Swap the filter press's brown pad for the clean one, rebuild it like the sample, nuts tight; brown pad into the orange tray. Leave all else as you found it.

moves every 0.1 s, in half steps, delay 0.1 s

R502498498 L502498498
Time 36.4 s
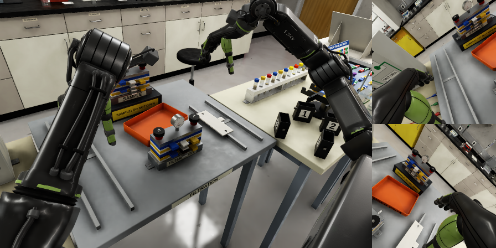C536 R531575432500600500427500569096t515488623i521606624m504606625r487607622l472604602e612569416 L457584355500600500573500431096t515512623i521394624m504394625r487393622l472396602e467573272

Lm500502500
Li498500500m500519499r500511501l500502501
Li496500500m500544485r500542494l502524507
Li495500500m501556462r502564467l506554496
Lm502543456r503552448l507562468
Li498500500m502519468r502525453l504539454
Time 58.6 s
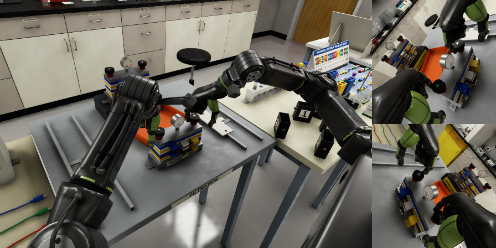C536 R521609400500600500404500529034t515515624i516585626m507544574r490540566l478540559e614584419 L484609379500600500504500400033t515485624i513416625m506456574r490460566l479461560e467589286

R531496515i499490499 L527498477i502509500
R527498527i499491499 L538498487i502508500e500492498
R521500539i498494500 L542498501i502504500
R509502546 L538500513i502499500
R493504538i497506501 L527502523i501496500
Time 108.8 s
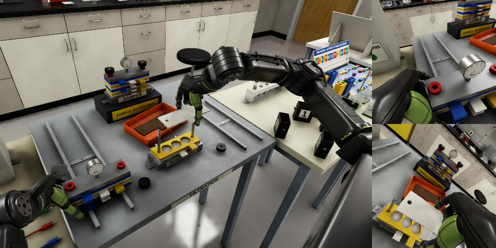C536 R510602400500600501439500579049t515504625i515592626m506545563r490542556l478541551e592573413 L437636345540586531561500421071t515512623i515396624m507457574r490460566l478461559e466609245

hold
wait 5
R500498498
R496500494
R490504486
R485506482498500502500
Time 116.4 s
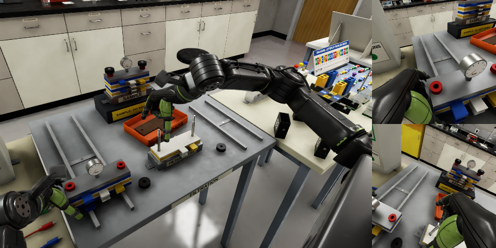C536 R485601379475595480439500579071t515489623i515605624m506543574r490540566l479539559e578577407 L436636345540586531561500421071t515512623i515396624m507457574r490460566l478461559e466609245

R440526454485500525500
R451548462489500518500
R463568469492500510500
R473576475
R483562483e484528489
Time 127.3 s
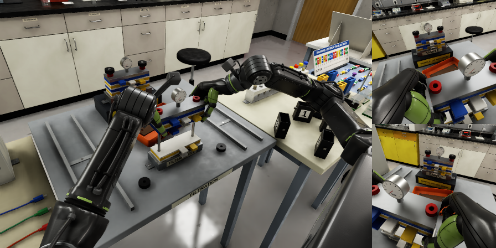C536 R517606408459586469439500579034t515512624i515578626m506545563r490543556l478542551e621593420 L487606387539587531561500421035t515488625i514422625m507455563r490458556l478458551e466595283

R500504498 L500504496
R502502498 L500502496
R502500498 L500500498
L502498498
R500498498
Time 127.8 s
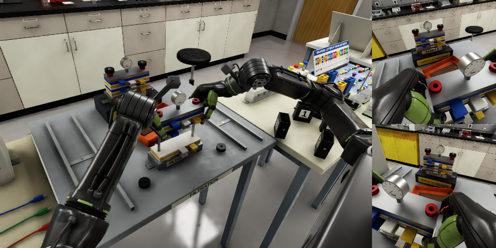C536 R517608408459586469439499579034t515512624i515578626m506545563r490543556l478542551e622594420 L487608387539587531561500421035t515488625i514422625m507455563r490458556l478458551e466596283

hold
L500496496t500486498r500499499
hold
hold
R502498498 L502500496
R502504498e506498500 L502506496
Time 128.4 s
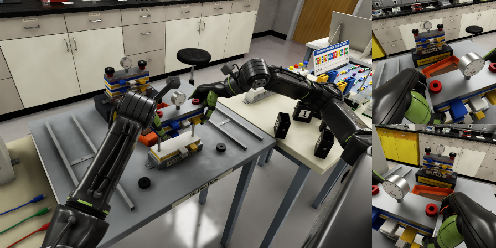C536 R516608408459586469439499579034t515512624i515578626m506545563r490543556l478542551e621594420 L487608386539587531561500421034t515488624i514422625m507455563r490457556l478458551e466596283

R502514498 L500514498
R502522498502502500500 L500522498
R502532498 L502530496
R502538498 L502538496e498516488
R502540498 L502542498
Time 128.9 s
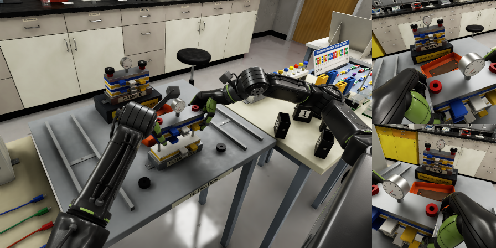C536 R517617408459586470439499580034t515512624i515578626m506545563r490543556l478542551e623597420 L487616386539587531561500421034t515488624i514422625m507455563r490457556l478458551e466600281

R500538500 L500538498
R500534498t504514499i501487498 L500532498
R502528498 L500528496
R502520498 L502520496
R502512498e504498500 L502512498
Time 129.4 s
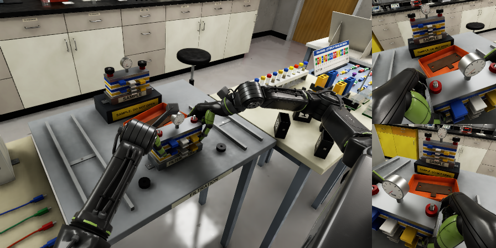C536 R517626408459586470439499580035t515512625i515578625m506545563r490543556l478542551e625602420 L487626386539587531561500421034t514488624i514422625m507455563r490457556l478458551e466605280

R500506498e500496500 L502506498
R500502498 L500502496
R500502498 L500500496
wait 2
R500496498
hold
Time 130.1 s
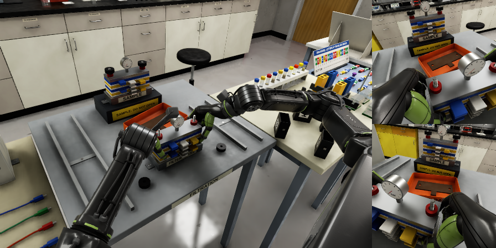C536 R517628408459586470440499580034t516512625i515577625m506545563r490543556l478542551e625601420 L487627386539587531561500421034t514487624i514422625m507455563r490457556l478458551e466605279

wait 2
R502496498
hold
R500496498t502515498
hold
Rt502513498i501488498 Lt499487499i502514498
R500500498t501506500i500494500 L502500498t499494500i501507500
R500502498500500500500t500499500i500501500 Lt500501500i500499500
Rt500498500i500503500 Lt500502500i500497500
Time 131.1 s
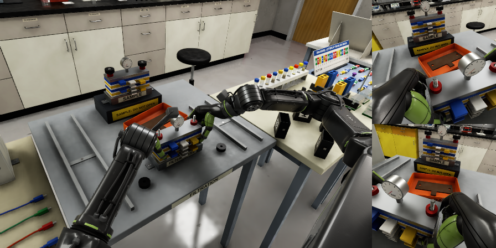C536 R517627408459586470439499580036t516511624i515578626m506545563r490543556l478542551e625601420 L487627386539587531561500421035t514488625i515421626m507455563r490457556l478458551e466605279

Rt500496500i500504500 Lt500504500i500496500
Rt500493500i500509500m500499503r500498502l500499502 Lt500508500i500492500m500501503r500502502l500501502
Rt500494500i500507500m500500506r500497504l500499503 Lt500505500m500502507r500501503l500501503
Rt499499500m500500506r500498507l501498506 Lt500502500i500496500m500502507r500502507l501502506
Rm500500506l500499503 Lm500501507l500501504
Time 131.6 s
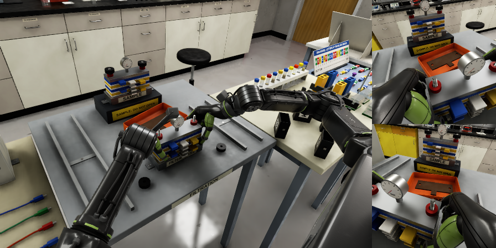C536 R516628408459586470440499580046t516504624i515587626m506544567r490541559l478541553e625601420 L487628386539587530561500421045t514495625i514413626m507456567r490459558l478459553e466606279

R502498500m500499505r500500503 L498496498m500500505
R504496502t500501500m500499504r500500502l500500502 L496496496r500500502l500500502
R512494508m500499503r500500502 L488494488r500500502
R523490515 L479490481m500500501r500500502
R531490517502498498500m500500501r500500502l500500502 L475490475500502502500r500500502l500500502
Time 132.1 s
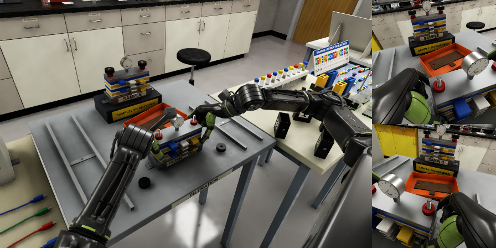C536 R518627409459586470440499580044t515506624i515587625m506543574r490540564l478540557e626601420 L485627385539587530561500421044t515494625i514413626m507457573r490460564l478460557e465605278

R534492513506494496500 L475492471498504506500r500500502
R532494505510488494500 L483494471494508510500
R530498495514482490500l501499501 L491498470493512516500l501500501
R528500487518478485500 L499502470491514520500
R528502485519476483500 L503500470489516522500
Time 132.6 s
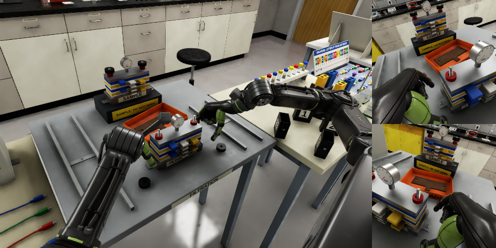C536 R527627411468591474431497573044t515506624i515587625m506543574r490540566l479539559e634599419 L480627377533591524555502417044t514494625i514413626m507457574r490460566l479460559e464604273

R525500483519476483500 L503500472487516522500
R527500481521476483500 L503502472487516522500
R527502481521474483500 L503502472489516522500
R527502483520474485500 L505502470489516522500
R525502483520476485500 L505502470489516522500
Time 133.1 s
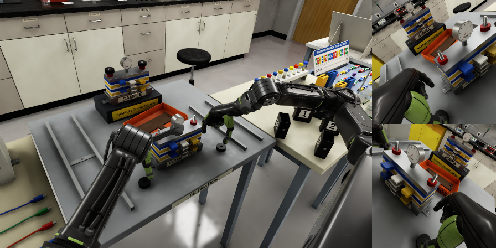C536 R535628407488598487415496553044t515506624i515587625m506543574r490540566l479539559e635597418 L480628369515598509541503409044t514494625i514413626m507457574r490460566l479460560e464600271

R525502483518478485500 L503502474489516520500
R520500485514482488500 L501502478491512516500
R514500490510488492500 L503500484494508510500
R508500494506494496500 L502498492496504506500
hold
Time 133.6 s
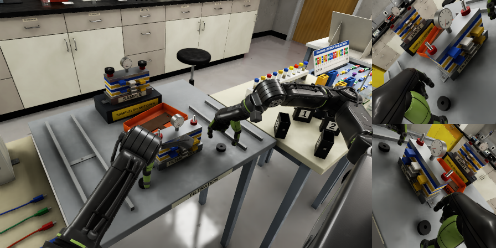C536 R541629405499600499408499538044t515506624i515587625m506543574r490540566l479539559e636595418 L480629363500600500531500405044t514494625i514413626m507457574r490460566l479460560e463597269

hold
hold
hold
R500502498t500507500i500493500 L502504498t501494500i501505500
R500510498t500502500i500498500 L502512498t501499500i501501500
R502520500t500507500i500493500m500500498r500500498l500500499 L500522496t501494500i501505500m500500499r500500498l500500499e500506494
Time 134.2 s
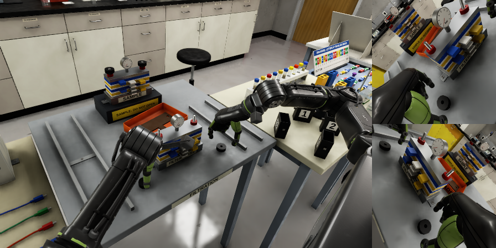C536 R541630405499600500408500538040t515509624i515584626m506543574r490540566l479539559e636595418 L480629363500600500530500405041t515492625i515415626m507457574r490460566l479460560e463597269

R502528502t500504500i500495500m501500500r499500500l500500501 L500528498t500497500i500504500m500499500r499500500l500501500e500508494
R500528500m500500501l500500501 L502528498
R500524500t500503500i500497500m500500501r500500501l500500501 L502524498502500498500t500497500i500504500m500500501r500500501
R502516500t500501500i500498500 L500516498t500497500i500504500
R502508498t501506499i501493499m500500498r500500499l500500499 L500508498500500500500t500497500
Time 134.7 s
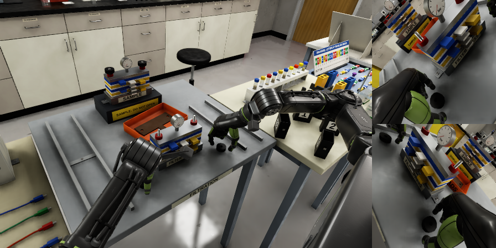C536 R541637405500600500408500538031t515514624i515578626m506543575r490540566l479539560e637598418 L480637363500600500530500405034t515487625i515420626m507456574r490460566l479461560e463600268

Rt500502500i500497500m500500499r500499500 Lt500500499
Ri500501500m500500501r500500501 Lt500494499i500507499m500500499r500500499l500499499
Rm500500501r500500501 L500498498t500501500i500501500m499500500r499500500l500499500
Rl501500500 Lt500499501i500499500r499500500
Rt500506500i500494500 Lt500496500i500504500r500500501l500500501
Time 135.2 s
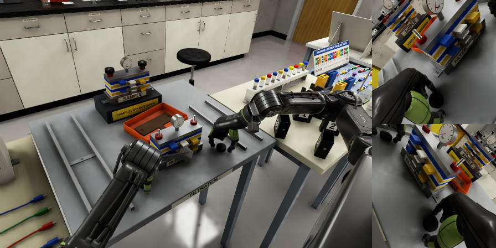C536 R541638405499600500408500538029t515516624i515577625m506543574r490540566l478539559e637599418 L480638363500600500530500405028t515484624i515425625m506457574r490460566l478461559e463601268

R500498498502500498500t500502500i500498500 Lt500488500i500507500
Rt500507499i500494499m500500498r500500498l500500499 L500496498t500491500i500508500m501500500
Rt500504500i500495500m500501500r500500499l500500501 Lt500496499i500505499m501500499r500500499l501500499
Rt500504500i500496500m500500501l500500501 Lt500498500i500505500m501500500l501500500
Rt500503500i500497500m500500501r500500501l500500501 L500498500t500497499i500503499
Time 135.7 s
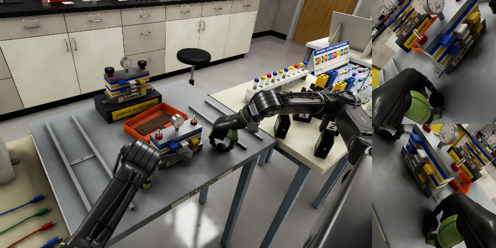C536 R541638405500600500408500538019t515523624i515570625m506544573r490540565l479539559e637598418 L480637363500600500530500405017t515476624i516431625m507457574r490460566l479461560e463601268

Rt500504500i500496500 L500496500t500492499i500506499m500500498r500500498l500500498
R502492500i500496500e502488500 L500492498t501491498i501507498m500500497r500500497
R502482500t500501500i500499500e500486500 L500482498i501508498l501500497
R500456498t500504499i500495499m500500499r500500498l500500499 L502456498m500500497r500500497l501499497
R500432496t500508498i501492498m500500497r500500497l501500497 L502432498m500500497r500500497
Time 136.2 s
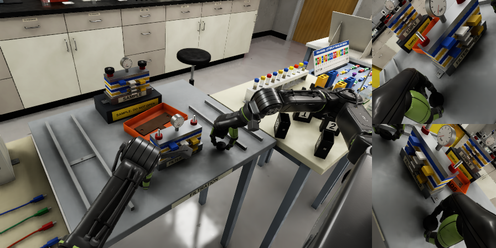C536 R541635405501600500408500538017t515524624i515569626m506544574r490540566l479539560e637597418 L480635363500600500530500405015t515474624i515432625m507457571r490460563l479461557e463600268

R500414498 L500416498m500500497l500500498
R500408498t500509498i501491498m500500497r500500497l501501497 L500408498m500500497r500500497l500500498
R494412500500496500500m500500497r500500497l501501497 L502412504
R484420503500492500500m500500497 L506420514500498500500m500500497r500499497l500499498
R468434507500486500500m500500497r500500497l500500498 L509434530500496500500e511456544
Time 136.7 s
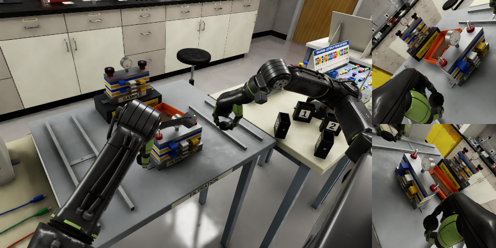C536 R540610406500600501407500536015t515526624i515568625m507544569r490540561l479540555e631588419 L480610365500600500531500405015t515475624i515432625m507457566r490460559l479460553e464588273

R454450509500480500500e454478503 L511450544500494500500m500500497r500499498l500499498
R442466512500476500500m500500497r500501497l500500498e446480502 L514466554500492502500
R438476512500474500500 L516476556500490502500
R452486510500480500500 L513484544500492500500m500499499r500499499
R472490505500488502500m500500497r500501498l500501498 L509490526
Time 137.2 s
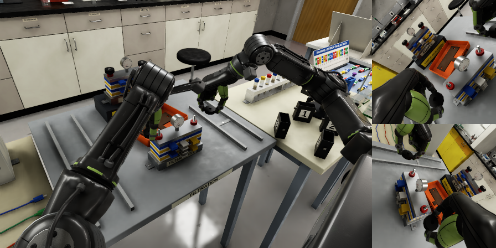C536 R526602409501600500401501517015t515526624i515568625m507544566r490541558l479540553e619584420 L483602377500600500537500407015t515475624i515432625m507457564r490459557l478459552e468581286

R488492498502494502500 L504494510502498500500
Lm500499500r499498499
Rm500501499r499501499l500501499
hold
hold
hold
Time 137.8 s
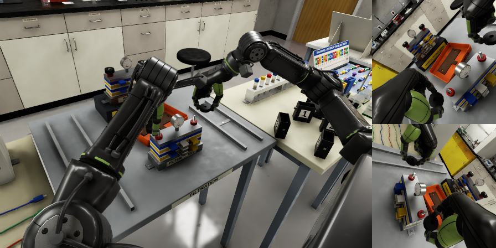C536 R524601410500600501401500513015t515526624i515568625m507545563r490542556l478542551e615584420 L484601380500600500538500408016t515475624i515432625m507455563r490457556l478459551e469580290

L500498498
R500498498
L500498498
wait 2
R496498496 L504498502
R490498494 L506500508
R480500491498500500500 L513500516
R472502487 L517502523
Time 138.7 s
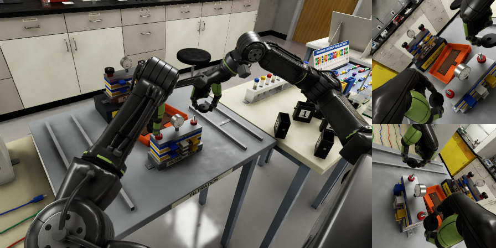C536 R522601409500600501401500513015t515526624i515568625m507545563r490542556l478542551e614584420 L485601382500600500538500408016t515475624i515432625m507455563r490457556l478459551e470580291

R472504487 L517504523
R476506489 L515506520
R486508492 L510508510
R496510496 L504510502
R502510496 L500508498
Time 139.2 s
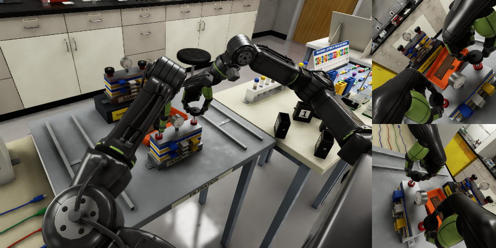C536 R516603407500600500401500513015t515526624i515568625m507545563r490542556l478542551e608584419 L488603387500600500538500408016t515475624i515432625m507455563r490457556l478459551e472580296

R502508498 L500506498
L500504498
R500500498 L500502496
L502500496
hold
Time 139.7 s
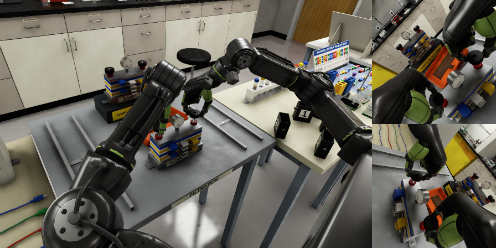C536 R516605407500600500401500513015t515526624i515568625m507545563r490542556l478542551e608585419 L488605387500600500538500408016t515475624i515433625m507455563r490457556l478459551e472581296

hold
hold
R502504498 L500502498
R502508498 L500508498
R500510498 L500510498
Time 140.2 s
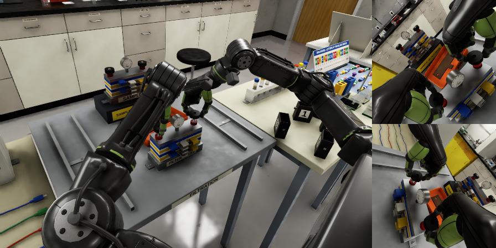C536 R516606407500600500401500513015t515526624i515568625m507545563r490542556l478542551e609586419 L488606387500600500538500408016t515475624i515433625m507455563r490457556l478459551e472582296

R500510498 L500510498
R500506498500504500500 L500506498500502500500
R502502498500512500500 L500502496500512500500
R500500496500540500500 L500500496500540500500t500492498
R500498496500568500500 L502498496500568500500
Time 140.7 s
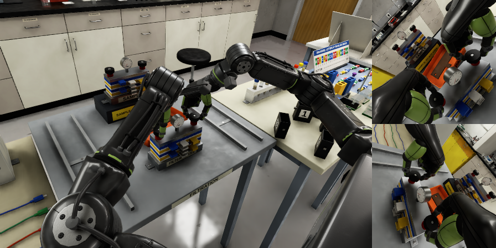C536 R516608407500600500402500521015t514526624i515568625m507545563r490542556l478542551e609587419 L488608387500600500531500405016t516475624i515432625m507455563r490457556l478459551e471583295

R500498496500584500500e468468491 L500498496500584500500
R498498496500588500500t503508499r500501500 L498498498500590500500
R498498496500582500500 L498498498502582500500
R498498498500570500500 L500498498502570500500
R498498496500542500500 L500498498502542502500
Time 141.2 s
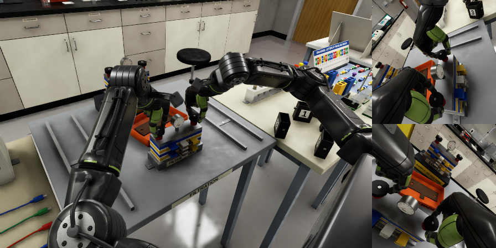C536 R516609407499600499443500582016t513525624i515567625m507545563r490543556l478542551e600580417 L488608387501600500457500410016t516474624i515432625m507455563r490457556l478459551e471590297

L500498498500514502500
hold
Lt498492499
Rt504507499i501495499 Lt499494499i501506499
R500498496t501502500i500498500 Lt499498500i500502500
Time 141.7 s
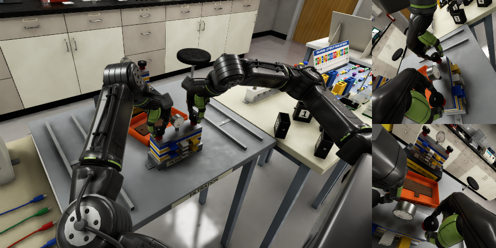C536 R516608407499600500454500589016t513525624i515567625m507545563r490543556l478542551e596579415 L488608387500600500447500415016t516475624i515432625m507455563r490457556l478459551e473590300

R502498494t500499500i500501500 L500498496t500501500i500499500
R507498484500496498500t500497500i500503500 L494496486500496500500t500503500i500497500
R517496475500492498500t500494500i500504500e512494502 L487496472500492500500t500505500i500495500
R527496481500484500500t501491500i501508499m500499505r500500503l500499504e530498507 L499498466500488500500t500508500i500493500m500501505r500502504l500501502e483500465
R534498495500478500500i501504499m500498507r500499504l500499503 L515498465500482500500t499507500i500497499m500501506r500501503l501502505
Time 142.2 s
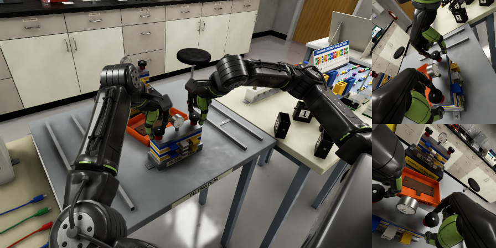C536 R518608405500600500450500587026t513521625i514579626m507545563r490543556l478542551e597578416 L487608384500600500450500413026t516478624i515420626m507455563r490457556l478459551e471591297

R536498497500474500500m500498508r500498507l501498506 L517498465500480500500m499500506r500502507l500501504
R532498491500474500500t501498500i500497500m500500506r500499504l500499502 L509500468500480500500i501505499m499500506r500500504
R522498485500474498500i500495500m500501505r500501504l500500502 L497500472500482500500t500501500i501507500m500501505r500501503l500500502
R511498480500474498500t501500500i501494500r500500502l500500502 L487500476500482500500t500501500i501508500m500501504r500500502
R501498474500476500500i501493500r500500502 L477500483498480500500i500509500r500500502
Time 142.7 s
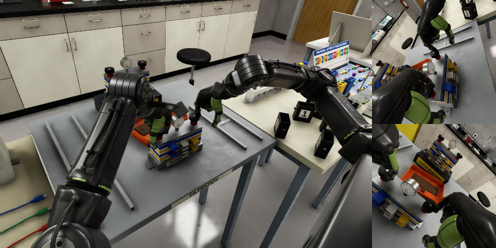C536 R526608403500600500431500573033t515515625i514583625m507543573r490542563l478540556e608580418 L490608377500600500465500406032t515484624i516417625m506456573r490459562l478460556e468590288

R493498472498474500500i502492500 L470500489498478500500i499508500r500500502l501500502
R481500475498472500500i503495500r500499501l501500502 L464500499500478500500r500500502
R471502483500474500500r500499501 L462500511502478500500i496501500
R472502495500474500500i501504501 L477504521500478500500i497495500r500501501l500500501
R476502509500474500500i500507501r500500501l500499501 L493504526498478500500i497493500r500501501
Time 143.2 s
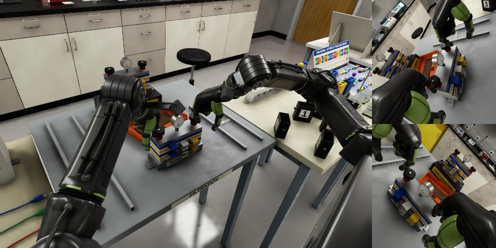C536 R522608398500600500415500553028t515515624i516573625m507544574r490540565l479540559e608583419 L482608377500600500485500401027t515485624i515429625m506457574r490459565l479460559e467590286

R485500519500476500500i500506501r500500501 L511500526500480500500i498493500l500501501
R491498526500476500500i499507501 L523496523500482500500i499492501
R499498532500476500500i499507500 L533496517500482500500i500494501
R505498538500480500500i498506500 L540498511500482500500i500495501
R515498538500488500500e526504503 L542498501i501499500e504486508
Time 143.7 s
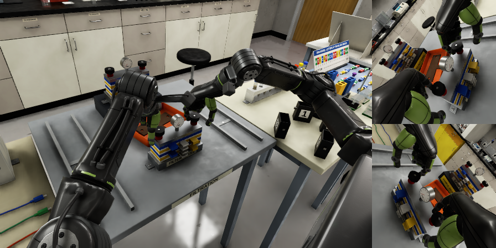C536 R519608404500600500405500532032t515516624i517583626m507544574r490540566l478539560e611586419 L486608382500600500504500400033t515485624i513417625m506457574r490460566l478461560e469587290

R523498531i498499500 L540498491500498502500i502503500
R529498519i498496500 L531498481i503506500
R530498507i499494500 L521498473i502508500
R526498491i500494500 L505498468i502509500
R519498479i500494499 L491498468i501509500
